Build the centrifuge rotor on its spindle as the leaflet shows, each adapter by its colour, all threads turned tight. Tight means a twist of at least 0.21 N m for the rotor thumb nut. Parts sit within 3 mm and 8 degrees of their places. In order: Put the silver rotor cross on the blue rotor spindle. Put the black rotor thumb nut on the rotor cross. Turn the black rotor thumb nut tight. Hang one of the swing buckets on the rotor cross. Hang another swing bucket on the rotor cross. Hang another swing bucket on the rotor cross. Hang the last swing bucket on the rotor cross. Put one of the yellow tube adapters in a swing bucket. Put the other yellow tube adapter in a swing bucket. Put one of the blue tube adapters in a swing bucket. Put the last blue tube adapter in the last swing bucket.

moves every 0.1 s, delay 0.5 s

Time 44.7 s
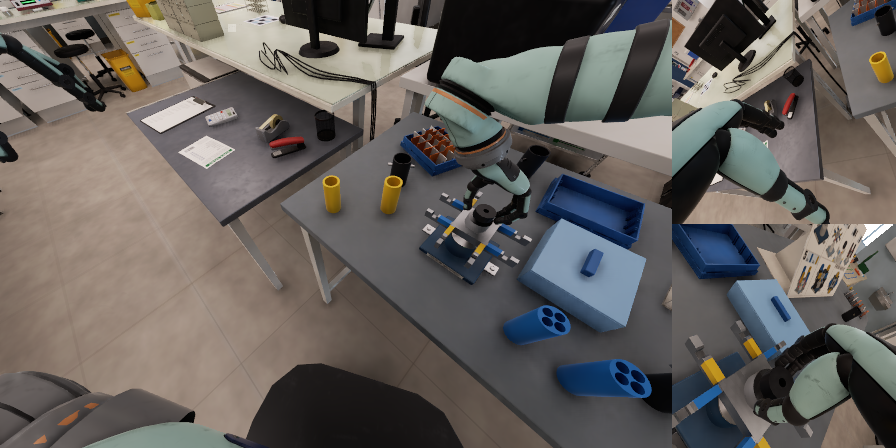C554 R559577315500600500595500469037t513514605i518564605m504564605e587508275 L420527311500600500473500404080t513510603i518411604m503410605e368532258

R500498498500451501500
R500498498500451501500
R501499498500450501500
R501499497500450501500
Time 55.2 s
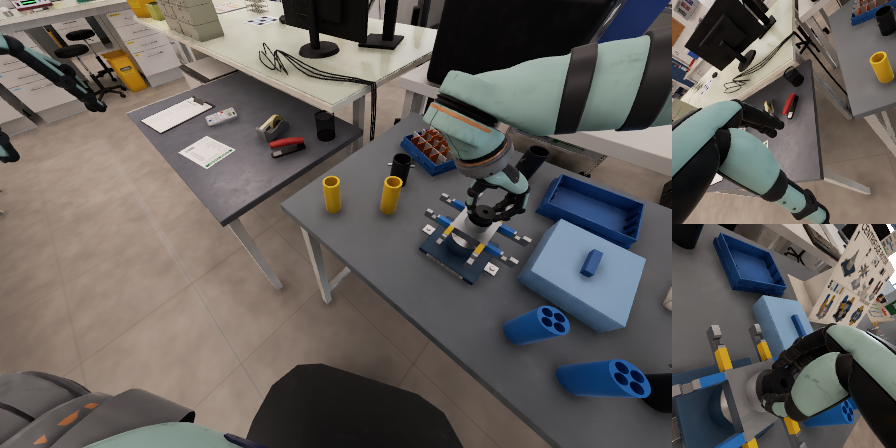C554 R559577315500600500595500469023t509523604i519557605m504561606e586509275 L420528311500600500473500404080t513510603i518411604m503410605e367532258

R498498494500523500500t509530487
R498498494500523500500
R496498493500522500500t501528487i498485494m500482494
R494497494500522501500
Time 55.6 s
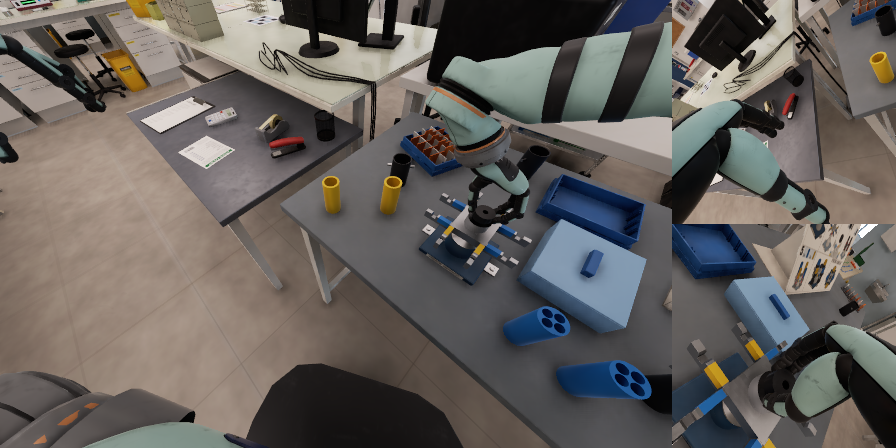C554 R560577316500600500578500437021t510524604i519554604m505561606e585511276 L420527311500600500473500404080t513510603i518411604m503410605e367532257

R492497495499517501500t496512494i499488495m500485495
R491497497499508500500t496510495
Rt495507497i500490497m499487496
Rt494502499i500494498m498490496
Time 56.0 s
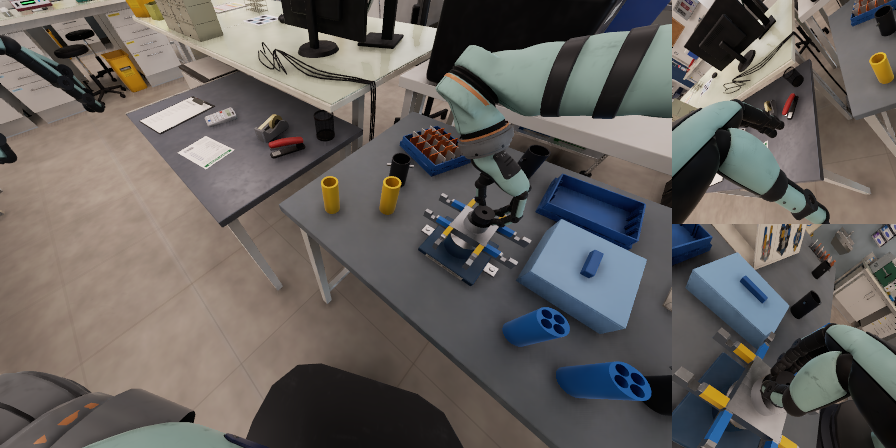C554 R560578315501600500556500417000t521541598i518549603m504558605e586515277 L420527310500600500473500404080t513510603i518411604m503410605e366532257

Rt493497502i500497500m498491498
R491498499500501500500t493495503i500499500m499493498
R491498499500502500500t492485505i500506501m499499499
Rt491474506i500514502m499506499
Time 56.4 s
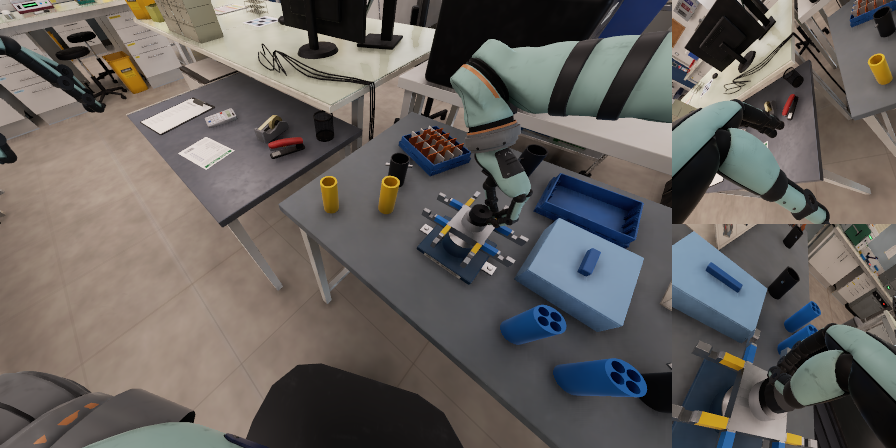C554 R561577315500600500539499408000t521544598i517547602m505555605e587517278 L420527311500600500473500404080t513510603i518411604m503410605e366532258

Rt490470506i500515502m499508499
Rt488465506i500513501m500508499
Rt485461506i500506501
Rt482457504i500502500m500502500
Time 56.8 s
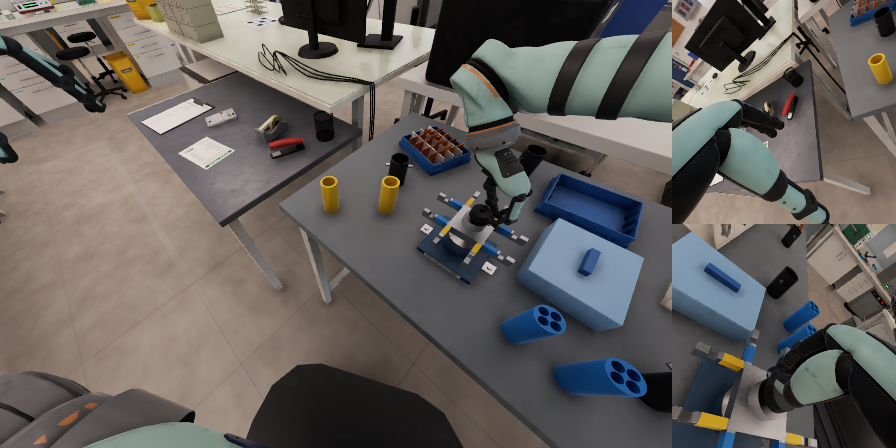C553 R561577315501600500538499407000t522544598i518549604m504556606e587517278 L420527311500600500473500404080t513510603i518411604m503410605e366532258

R492500504500499500500t480454503
Rt478451500
Rt489484498
Rt503511501
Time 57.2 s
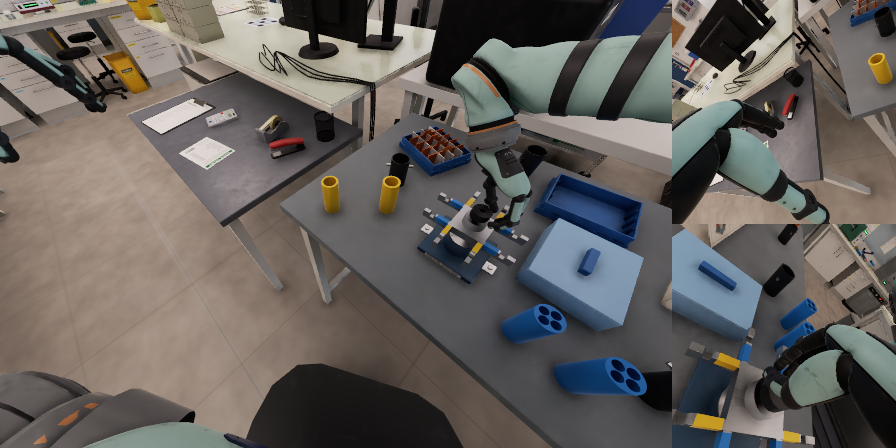C553 R561577315500600500537500407012t525539598i518564605m503564605e588517279 L420527311500600500473500404080t513510603i518411604m503410605e366532259

Rt507518503
Rt507516502
Rt504510501
hold
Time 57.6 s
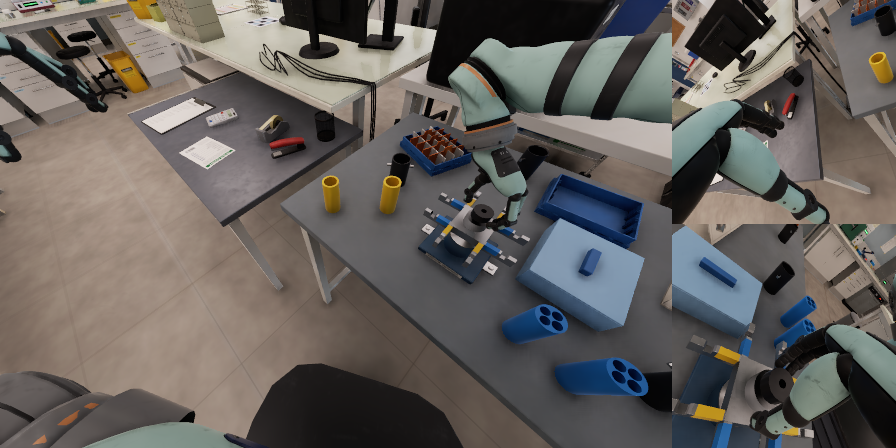C554 R560577315501600499537499407060t505493601i518565605m503565605e589517278 L420528311500600499473500404080t513510603i518411604m503410605e368532257

Rt501503500
hold
R501499498
hold
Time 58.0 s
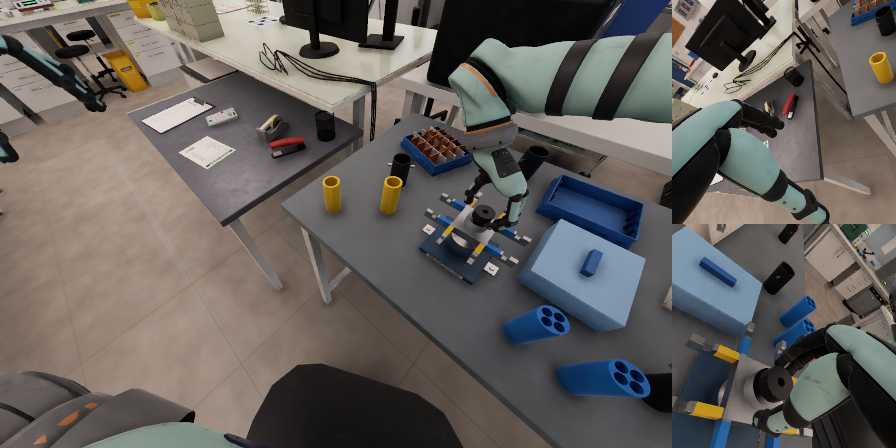C553 R560577315500600500537500407042t511510604i518565605m503565605e588518279 L420527311500600500473500404080t513510603i518411604m503410605e367532258

hold
hold
R500499499500494500500t500502500i500498500m500499500
R500499499500487500500t500507499i500495499m500497499e497498500
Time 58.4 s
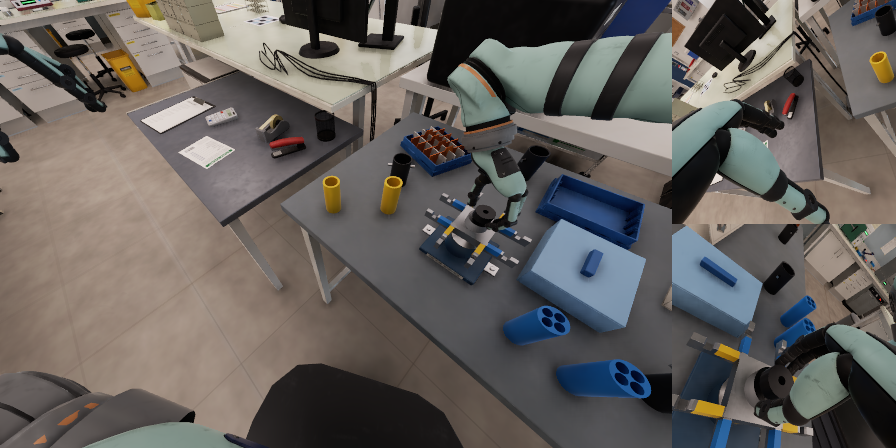C554 R560577315501600500538499407038t513514605i518565605m503565605e588517278 L420527311500600500473500404080t513510603i518411604m503410605e368532258

R501498499500476500500t500503500i500498500m500499500
R501499499500466501500t500499500i500501500m500499500
R499498499501463501500
R499498499501464500500t500502500i500498500m500498500
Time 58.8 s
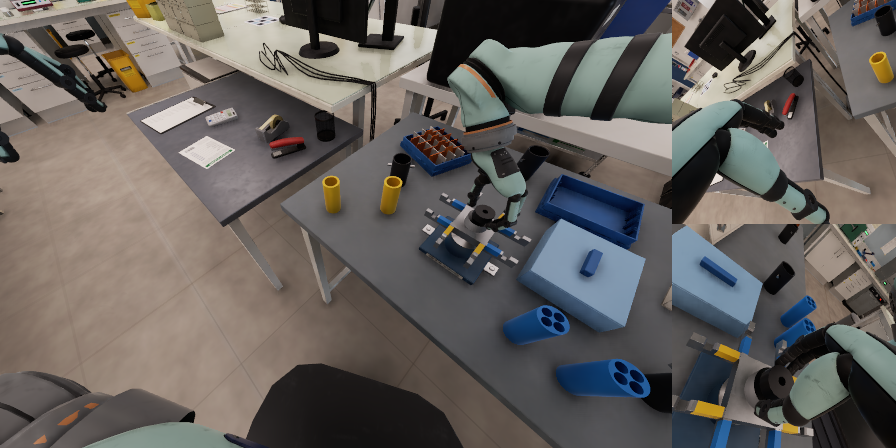C554 R559577315501600500544499410037t513515605i518564605m503565605e588517278 L420527311500600500473500404080t513510603i518411604m503410605e367532258

R500498499500470500500t500509500i500491500m500492500
R501499499500479500500t500504500i500495500m500496500
R501499500500489500500t501507498i500496499m500498499
R500499500500499500500t502516495i499490497m501496498
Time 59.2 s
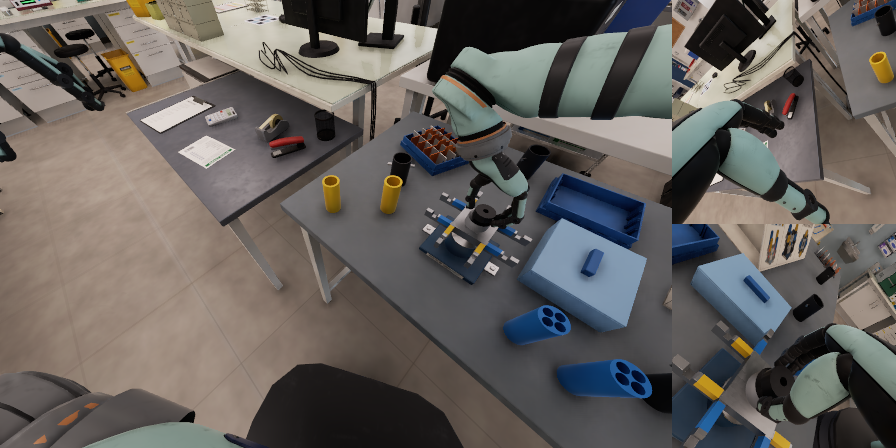C554 R559577315500600500577500437035t513516604i518563605m503564605e586512277 L420527311500600500473500404080t513510603i518411604m503410605e368532258

R500499500500510500500t503528489i499482494m501492497
R501498499500518500500t502524491i499484495
R501498498500521500500t501519494i499485496m500490497
R501498497501522500500t503520493i499485496m500489497
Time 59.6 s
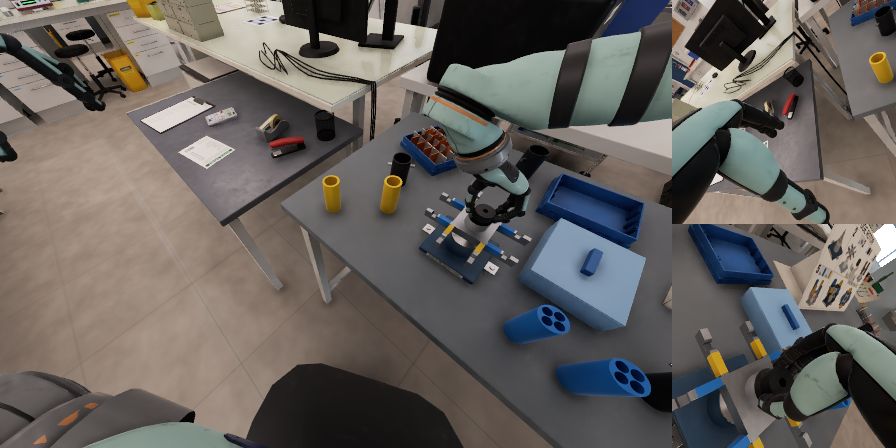C554 R559577315500600500594500466027t513520604i518560606m503561605e586509276 L420527311500600500473500404080t513510603i518411604m503410605e367532258

R500498497501522500500t504523491i499483495m500488496
R500498497500522500500t505527489i499482494m501487496
R500498497500522500500t506528488i498481494m501486496e504512504
R499498497500522500500
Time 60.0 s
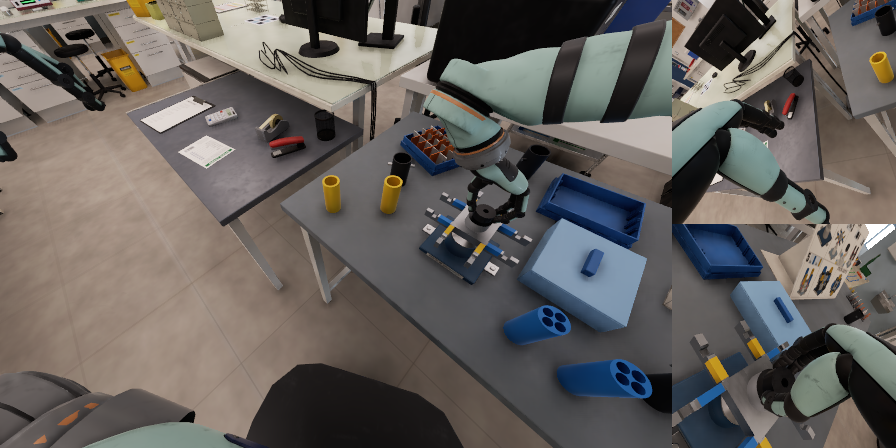C554 R559577315500600500582500443023t511524603i518558605m503561605e585510276 L420527311500600500473500404080t513510603i518411604m503410605e367532258

R499498496500522500500t508528488i497483494
R498498496500521500500
R498499496500514501500
hold
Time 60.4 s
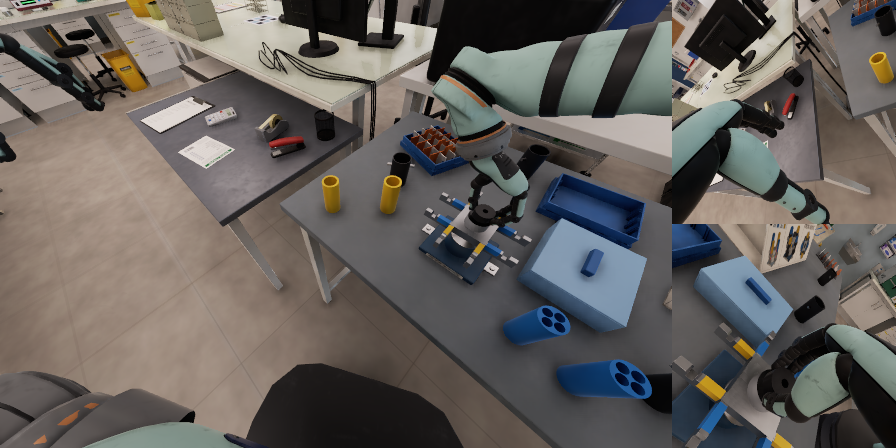C554 R560577315500600500562500422022t510524603i520557605m504561605e586514278 L420527311500600500473500404080t513510603i518411604m503410605e367532258

R497498497t510529487m499486495
hold
Rt508523492i498487496m499490497
R497499497499502500500t502508498i499495499m500496499
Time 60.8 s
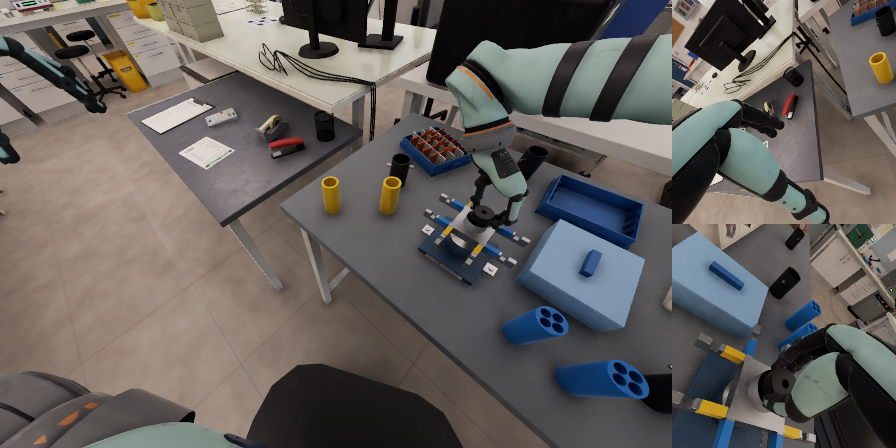C554 R560578315500600500538500408023t509523604i519556605m505561605e588518278 L420528311500600500473500404080t513510603i518411604m503410605e367532258

Rt499499500i500501500m501500500
R497498497500502500500t499499500i500501500m501501500
Rt500499500i500502500m500502500
Rt499498500i500501500m500503500
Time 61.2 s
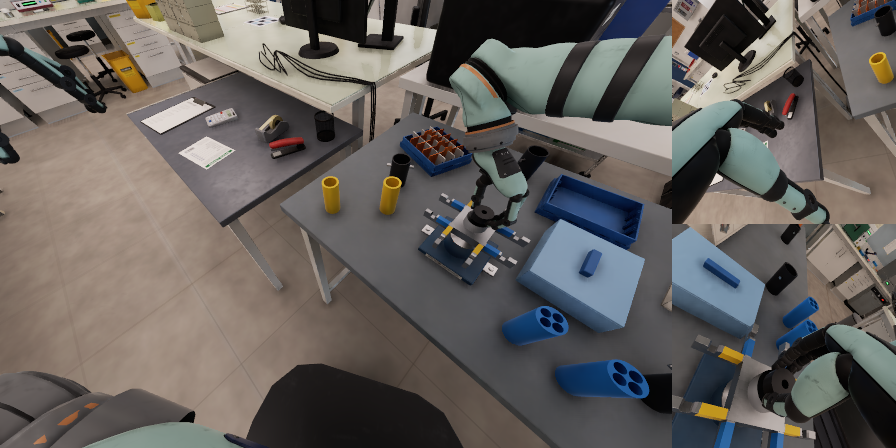C554 R560578315500600500538500408023t510523604i519557605m504561605e588518278 L420528311500600500473500404080t513510603i518411604m503410605e367532258

Rt500493500i500504500m500506500
Rt501492500i499505500m499504500
Rt502494500i498506499m499501499
Rt502498500i499502499m499498499
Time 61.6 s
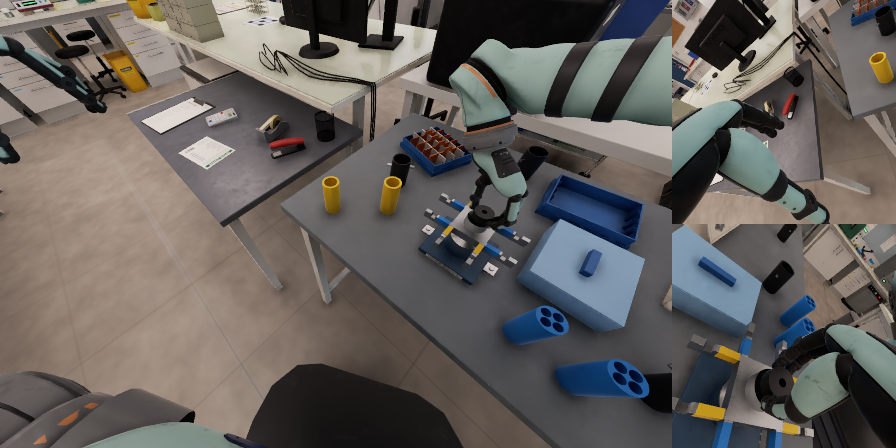C553 R560577315500600500536500407028t510521604i519560605m505563606e589518278 L420528311500600500473500404080t513510603i518411604m503410605e367532258

Rt502500500i499500500m499498500
hold
hold
hold
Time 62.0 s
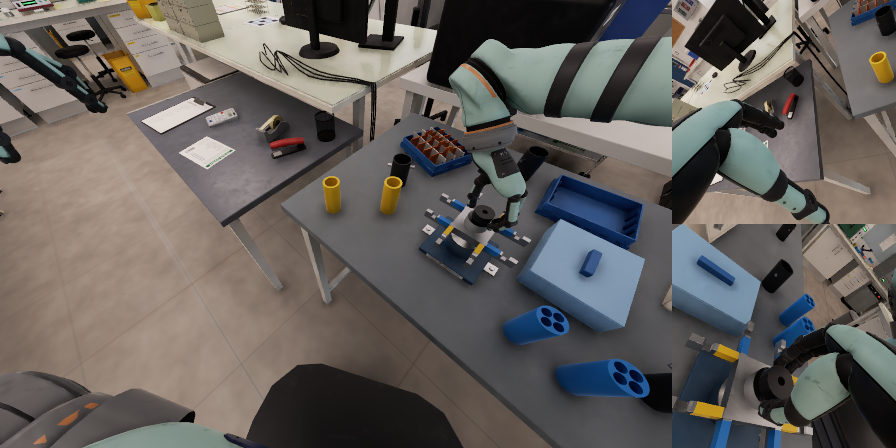C553 R560577315500600500536500407040t511514604i518566605m504566605e589519279 L420528311500600500473500404080t513510603i518411604m503410605e367532258

hold
R501499498
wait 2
R503490499500496500500
R505483501500490500500t500497500i500503500m500503500
R508485502500483500500t500491500i500509500m500508500
R511490503500477500500t500489500i500511500m500511500
R513494505501473500500
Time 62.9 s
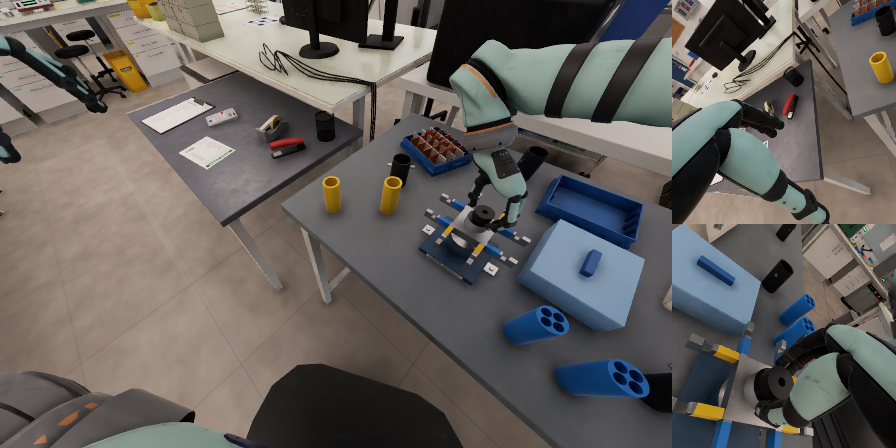C553 R560577315500600500537500407038t512514604i517565605m503565605e589519278 L420528311500600500473500404080t513510603i518411604m503410605e367532258

R514497505501471500500
R515500506500470500500
R515502507500470500500
R517502510500471500500
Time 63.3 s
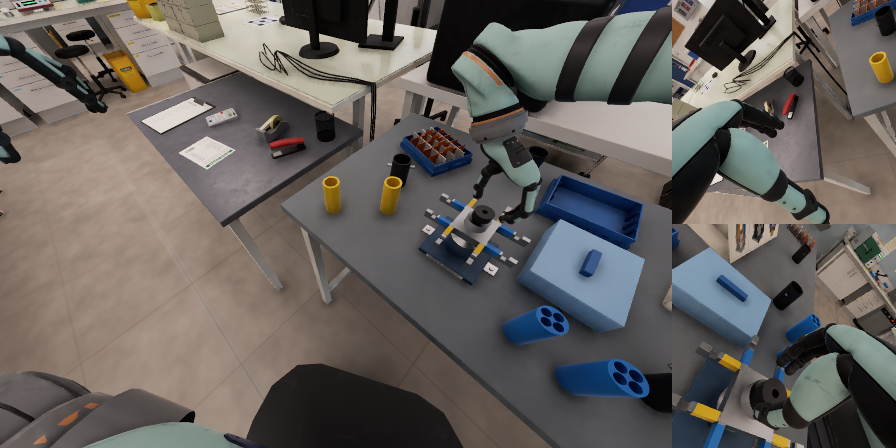C553 R564572317500600500562500421055t512506604i517574606m503573606e587511276 L420528311500600500473500404080t513510603i518411604m503410605e368532258

R520501514501471500500e513502493
R522502518501470500500
R525503521501470500500
R528502525501471500500
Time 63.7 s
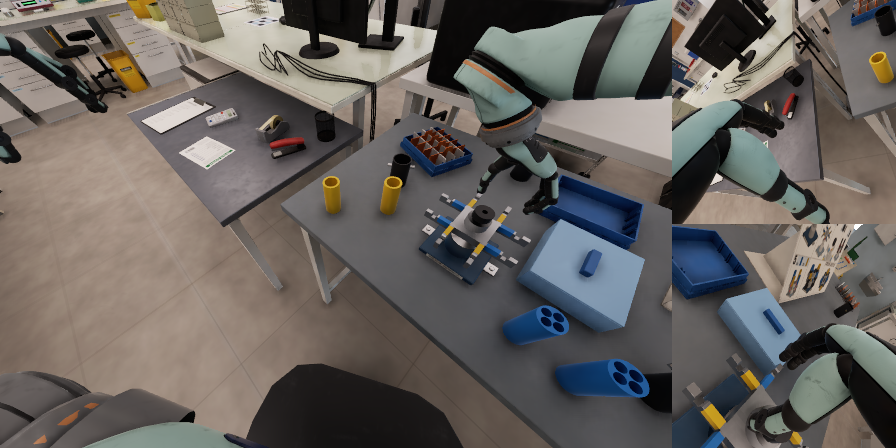C553 R569573320500600500588500452060t512503604i517576605m503576605e588507273 L420528311500600500473500404080t513510603i518411604m503410605e368532258

R531502528501471500500
R533502532501471500500
R535502535501471500500
R536502536501473500500
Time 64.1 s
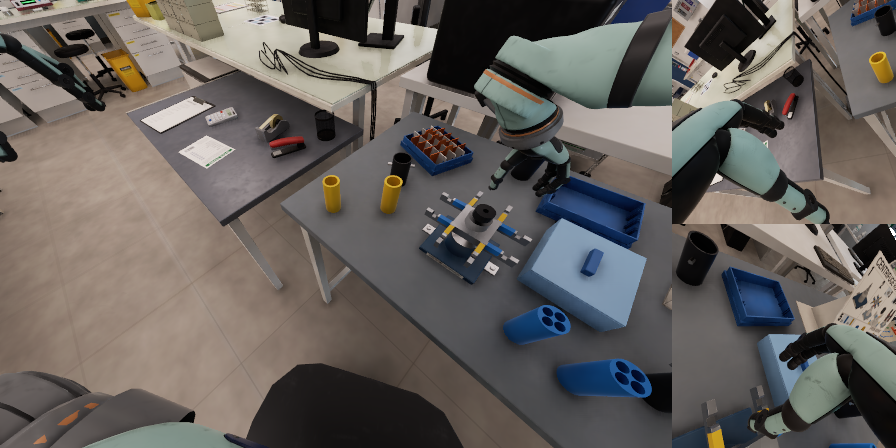C554 R579573328500600500600500496061t512503604i517576605m503576605e594507269 L420527311500600500473500404080t513510603i518411604m503410605e368532258

R535502536502474500500
R535503536502475501500
R535504536502475501500
R532505533502477500500
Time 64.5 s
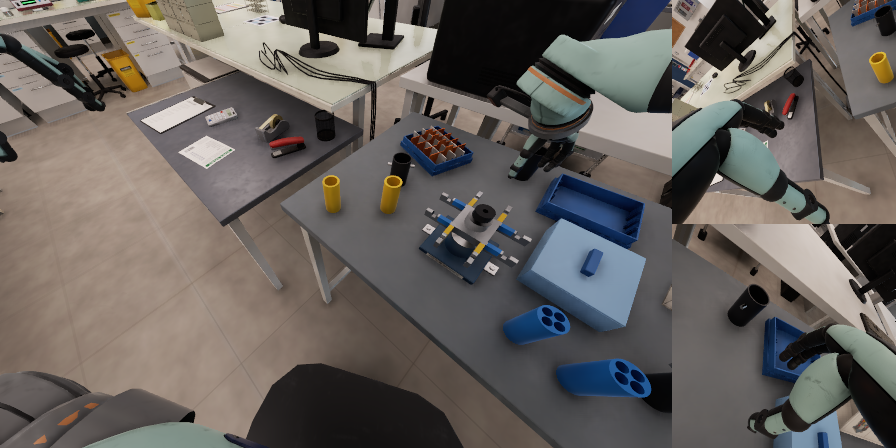C554 R593575342500600499591500541061t512503604i517576605m503576605e601512267 L420527311500600500473500404080t513510603i518411604m503410605e367532258

R528506529502480500500
R521508521502485501500
R514509513502491500500
R507505505501496500500
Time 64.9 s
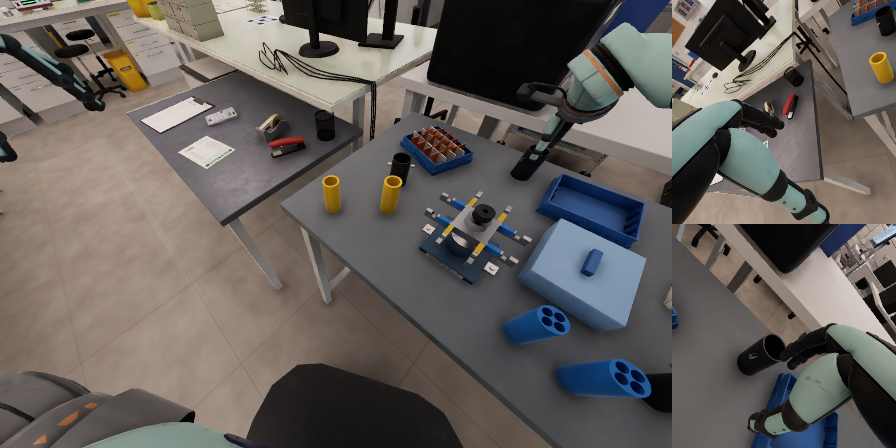C554 R609577361500600499565501576061t512503604i517576605m503576605e604522269 L420527311500600500473500404080t513510603i518411604m503410605e367532258

hold
R501499498501500500500
hold
R500500499
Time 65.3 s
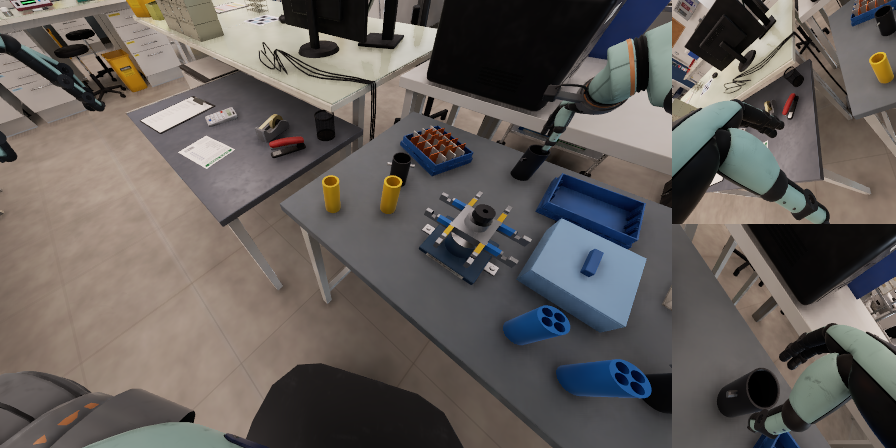C554 R617580369500600499549500587061t512503604i517576605m503576605e601531274 L420527311500600500473500404080t513510603i518411604m503410605e367532258

R500507498
R500514497t500505500i500498500m500497500
R501516497t500510500i500492500m500492500
R500514497t500514500i500488500m500488500
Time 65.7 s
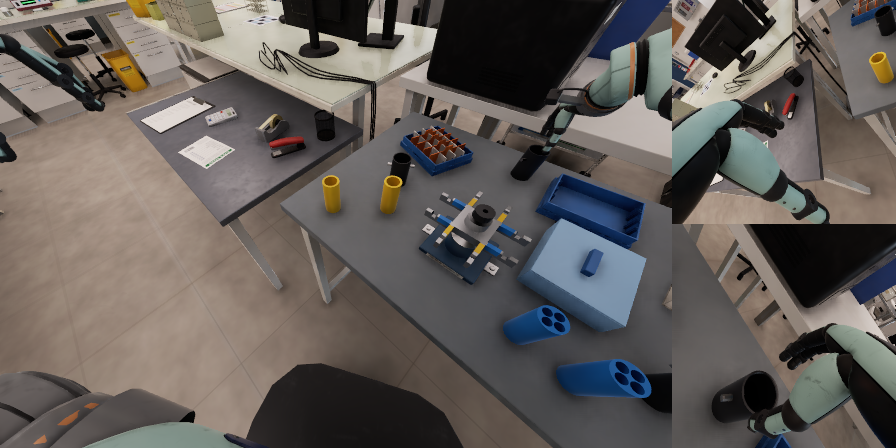C554 R618581369500600500548500588061t512503604i517576605m503576605e601532275 L420527311500600500473500404080t513510603i518411604m503410605e367532258

R500507498t500507500i500488500m500488500
Rt500504500i500495500m500495500
R500499498t501500500i500499500m500500499
Rt501516498i500492499m500497499
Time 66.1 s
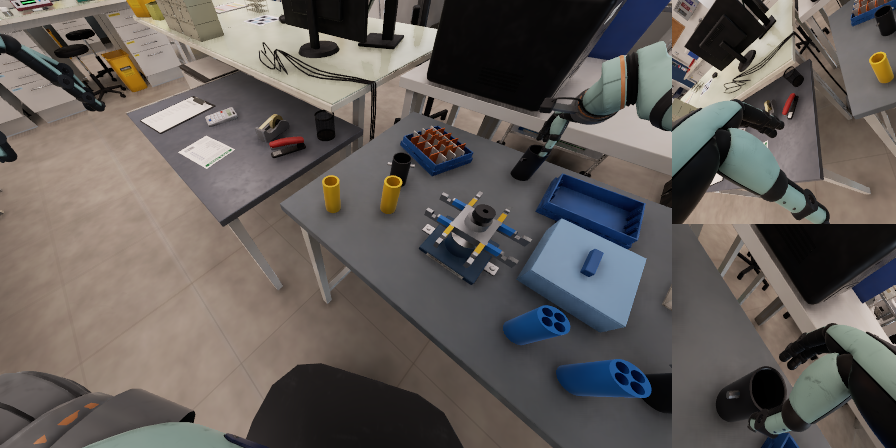C554 R618586369500600500549500587055t512506604i517574605m503574606e601535274 L420527311500600500473500404080t513510603i518411604m503410605e367532258

Rt503529493i500483496m500491497
Rt504538487i500476493m500487496
hold
Rt504537486i499474492m501486496
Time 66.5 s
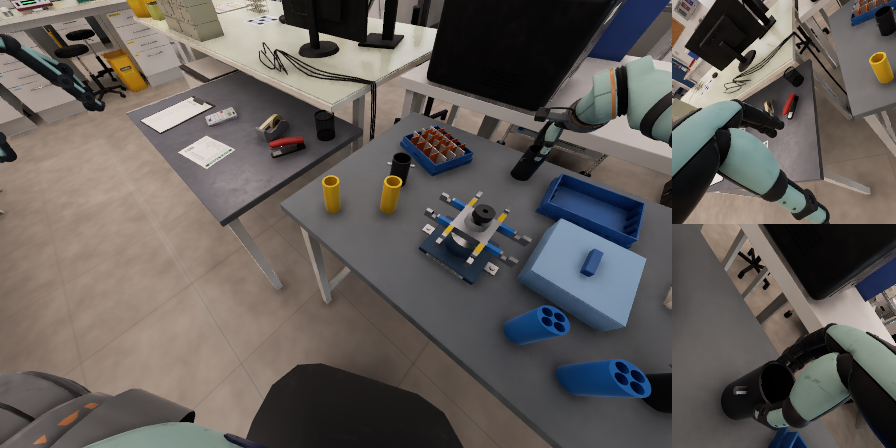C554 R618589369500600500548500587042t512511604i517566606m503566605e602536274 L420527311500600500473500404080t513510603i518411604m503410605e367532258

R499498498i498475493
R494494493t503534488i498476493m501487497
R488489487500501500500t503530491i499479495m500489498
R481482481500504500500t502526493i500482496m500491498
R475478475500507500500t502521495i500485497m500492498
R471476471500511501500t501517497i499488498m500493499
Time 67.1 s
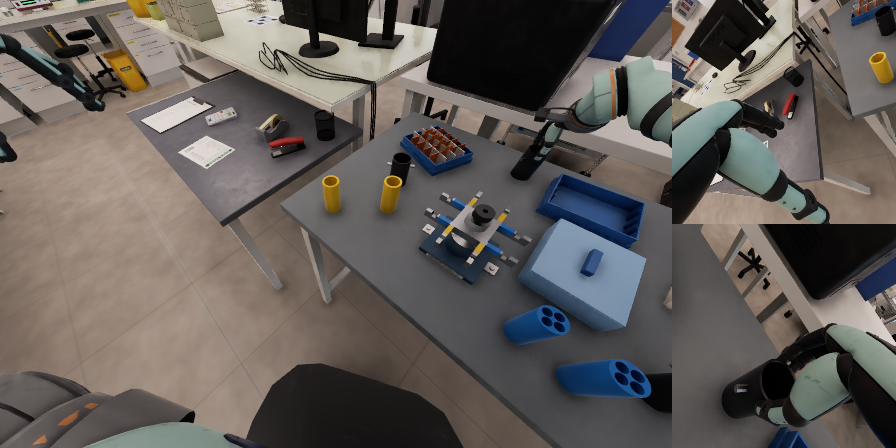C554 R618589369500600500549500587038t513514604i518565605m504565605e602536274 L420527311500600500473500404080t513510603i518411604m503410605e367532258

R469476470499514501500t501515497i499490498m500494499
R469477470499518500500t501514498m501495499
R469478470499521500500t501519496i500488498m501494498
R470479471499522500500t502527493i500483496m501491497
